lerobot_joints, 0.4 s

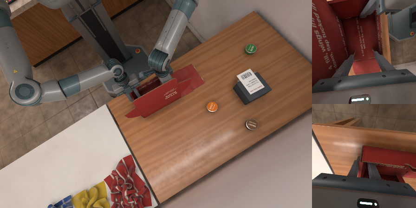R joints 68 17 -107 99 -139 74 -79, 586 -32 21, 37 -3 -93, 9 100 0, 29. L joints 77 28 -102 88 79 -71 147, 624 140 80, 0 -2 -100, -99 10 0, 83. Torso joints 835. Base. Camera 950 29 922, -31 2 -95, 54 83 -16
{"right_j1.pos": 67.9, "right_j2.pos": 17.4, "right_j3.pos": -107.3, "right_j4.pos": 99.1, "right_j5.pos": -139.1, "right_j6.pos": 74.2, "right_j7.pos": -78.6, "right_grip.pos": 23, "left_j1.pos": 76.6, "left_j2.pos": 28.1, "left_j3.pos": -101.9, "left_j4.pos": 88.3, "left_j5.pos": 78.7, "left_j6.pos": -70.9, "left_j7.pos": 147.2, "left_grip.pos": 64, "t1.pos": 834.5, "forward.pos": 0.0, "left.pos": 0.0, "turn_left.pos": 0.0}

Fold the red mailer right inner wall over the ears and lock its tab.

{"right_j1.pos": 68.2, "right_j2.pos": 18.3, "right_j3.pos": -107.4, "right_j4.pos": 99.6, "right_j5.pos": -138.7, "right_j6.pos": 74.0, "right_j7.pos": -79.0, "right_grip.pos": 13, "left_j1.pos": 75.9, "left_j2.pos": 27.9, "left_j3.pos": -102.1, "left_j4.pos": 87.4, "left_j5.pos": 78.8, "left_j6.pos": -70.5, "left_j7.pos": 146.6, "left_grip.pos": 65, "t1.pos": 834.0, "forward.pos": 0.0, "left.pos": 0.2, "turn_left.pos": 0.0}
